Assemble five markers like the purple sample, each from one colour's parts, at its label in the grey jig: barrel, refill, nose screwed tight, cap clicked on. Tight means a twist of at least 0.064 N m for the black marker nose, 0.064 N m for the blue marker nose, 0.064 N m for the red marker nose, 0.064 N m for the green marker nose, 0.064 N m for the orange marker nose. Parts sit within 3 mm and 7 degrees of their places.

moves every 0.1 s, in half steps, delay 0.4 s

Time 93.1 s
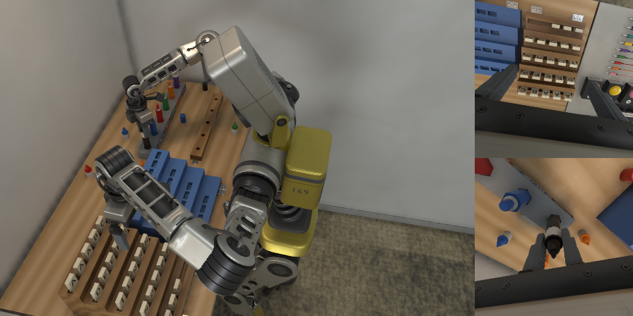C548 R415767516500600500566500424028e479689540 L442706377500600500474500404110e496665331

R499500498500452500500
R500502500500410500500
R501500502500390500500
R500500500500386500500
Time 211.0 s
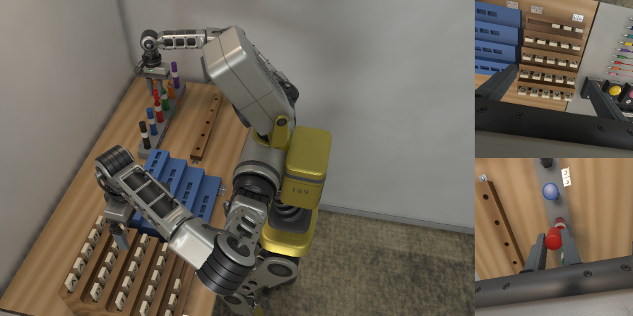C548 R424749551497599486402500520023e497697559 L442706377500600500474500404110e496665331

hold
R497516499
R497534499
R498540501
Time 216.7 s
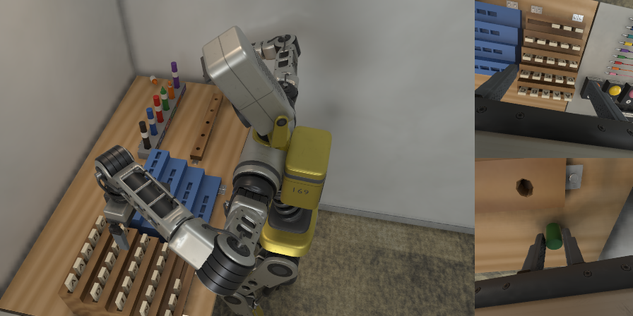C548 R499789592526596500503500600023e548711571 L442706377500600500474500404110e496665331

R497490499498498501500
R478470494498490501500
R452452486500482500500
R422440478502474499500e447478505
R403438473500468500500e425470502
R394438469500466500500e416470498
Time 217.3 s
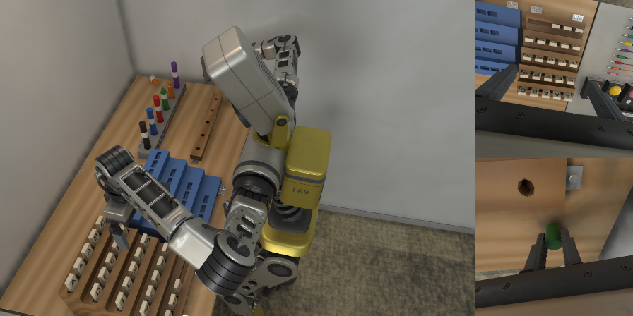C548 R498788592526597499501500600023e548711571 L442706377500600500474500404110e496665331

R392438470500466500500e410472493
R392438470500466500500e408466485
R391440469500466500500
R391440469500466500500
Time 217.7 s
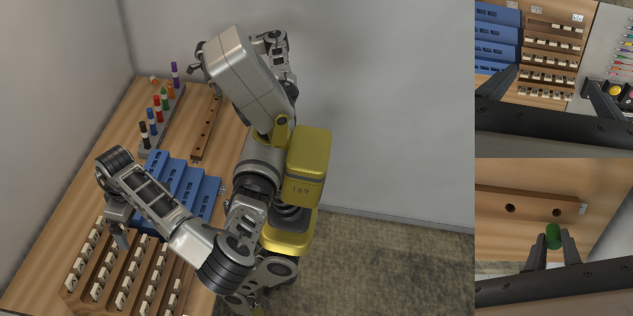C548 R481775587525597505481500598023e538707572 L442706377500600500474500404110e496665331

R393440468500466500500
R395442471501466502500
R398446472501468502500
R410464474500474500500
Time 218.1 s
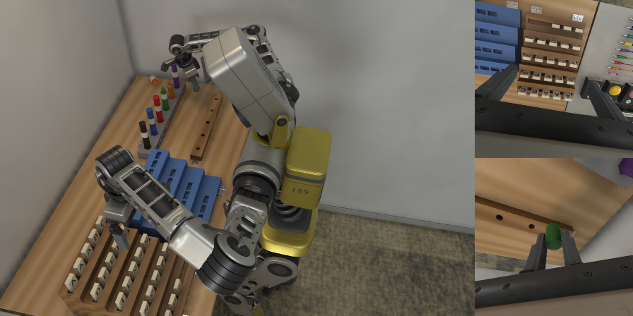C548 R457762581524597511456500590023e518700569 L442706377500600500474500404110e496665331

R430484479500482500500
R460496491501490502500
hold
R500500500
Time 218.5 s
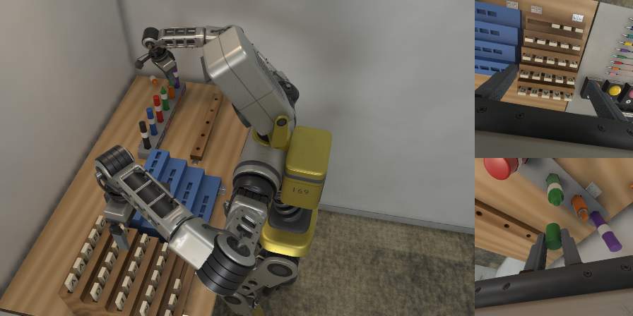C548 R437751575520597516438500578023e498695559 L442706377500600500474500404110e496665331

hold
R500502500
R501516502
R502532503
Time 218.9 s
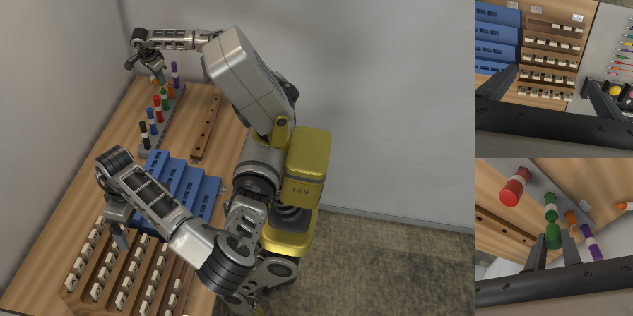C548 R427749572518597518431500572023e488695552 L442706377500600500474500404110e496665331

R501540502
R501538502
R500542500
R500544500
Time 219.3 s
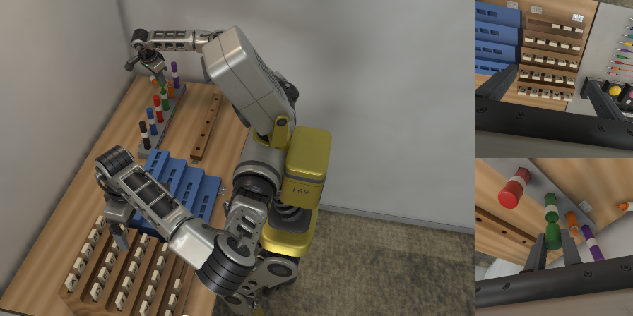C548 R427751572518597518431500572023e489696552 L442706377500600500474500404110e496665331

R502536499
R501530502
R502506503
R502482503
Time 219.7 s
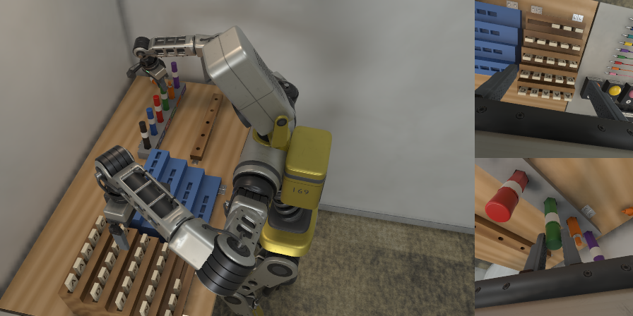C548 R427758572518597518431499572023e489699553 L442706377500600500474500404110e496665331

R501476502
hold
hold
R500498500
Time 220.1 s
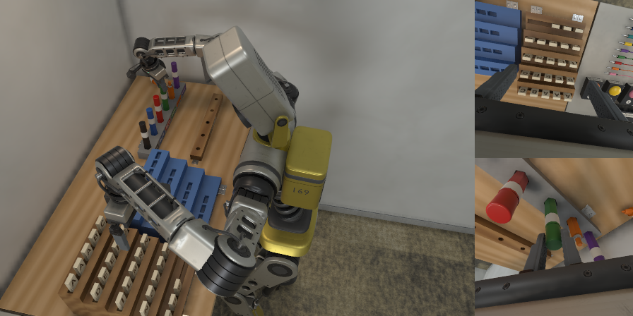C548 R427758572518597518431499572023e489699553 L442706377500600500474500404110e496665331

hold
hold
hold
hold
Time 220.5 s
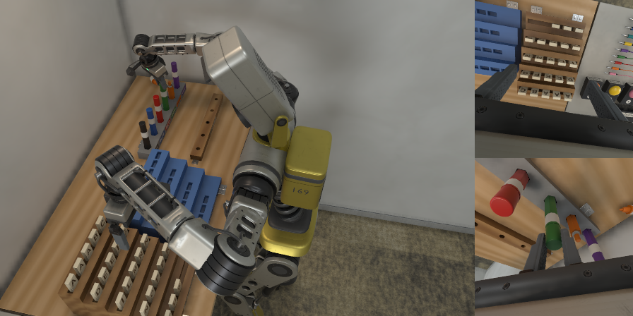C548 R427755572518597518431500572023e489698553 L442706377500600500474500404110e496665331

R500498500
hold
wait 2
R502512499
R502522499
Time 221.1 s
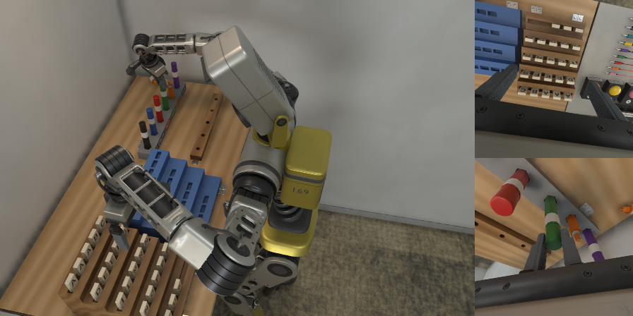C548 R427755572518597518431500572023e489698553 L442706377500600500474500404110e496665331

R501522502
R500512500499500498521
R500506500
R500504500
hold
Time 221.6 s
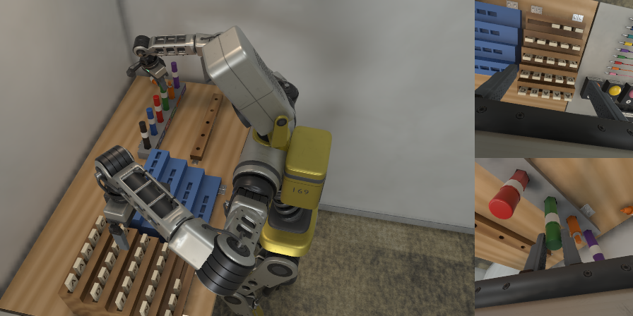C548 R427756572518597518431499572023e489699553 L442706377500600500474500404110e496665331

R502494499
R503468498498494501500
R509444492497482502500
R528442477494462506500e554460533
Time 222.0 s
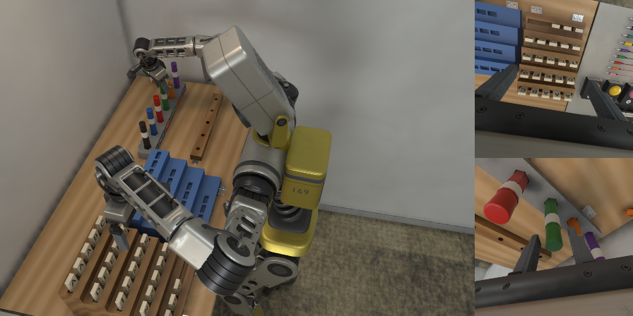C548 R427759572519597518431500572044e489700553 L442706377500600500474500404110e496665331

R548454463492444507500
R566458450487428505506
R581454436481410504500
R592448427479402503500
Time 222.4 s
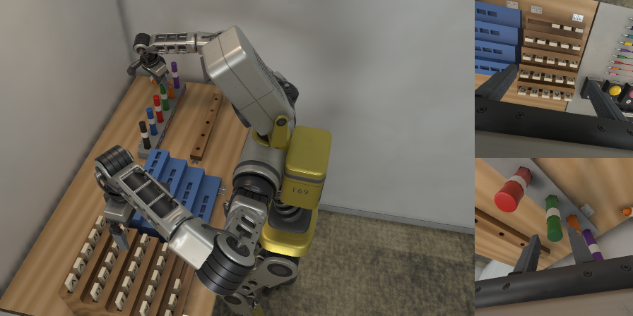C548 R428754572518597518429500570044e491697554 L442706377500600500474500404110e496665331

R595448425478400499500
R586454433482412497500
R570462445485432495500
R546474464490458494500
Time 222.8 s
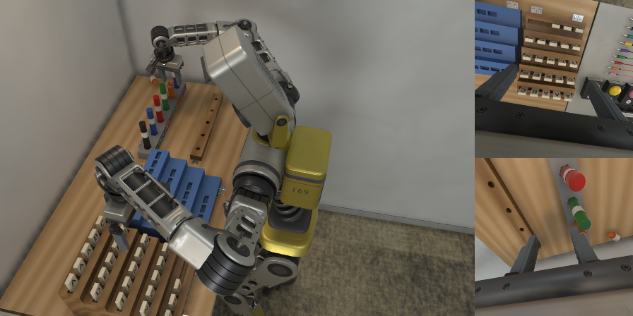C548 R442742561503599514402500522050e511692565 L442706377500600500474500404110e496665331

R520488483495482496500
hold
hold
hold
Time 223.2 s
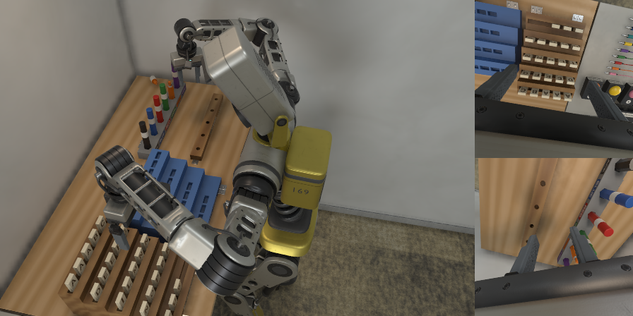C548 R460732547498600502409499459050e527694570 L442706377500600500474500404110e496665331

hold
hold
R499502498
hold
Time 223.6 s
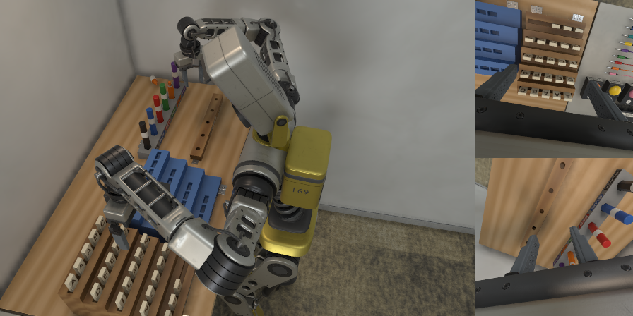C548 R462731545500600500412500452050e528694570 L442706377500600500474500404110e496665331

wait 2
B500500502
B499500506
B497500513
B496500520
R500500500 B495500528
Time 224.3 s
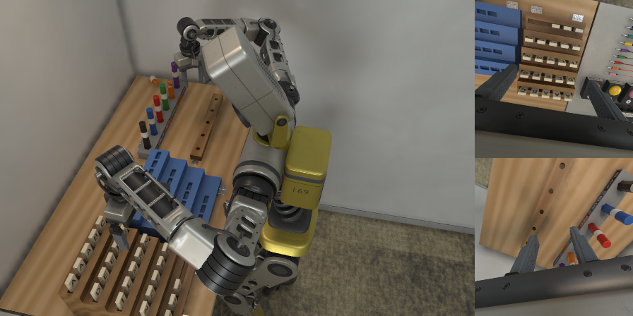C548 R462731545500600500412500452050e527694570 L442706377500600500474500404110e496665331

B494500534
L501500497 B493500541
B491499546
R499500498 L502500499 B490499552
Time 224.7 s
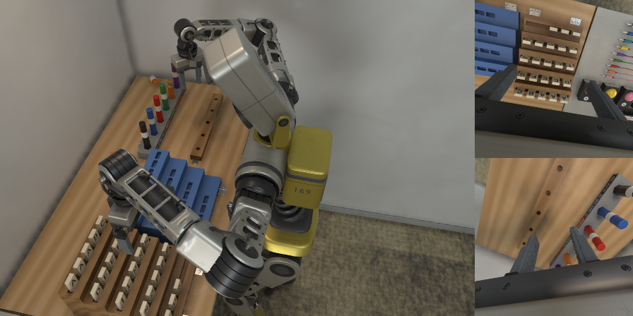C548 R459731542500600500414500449050e524694569 L445706374500600500477500403110e501665330

B489499558
B489500563
B488500567
B487499571
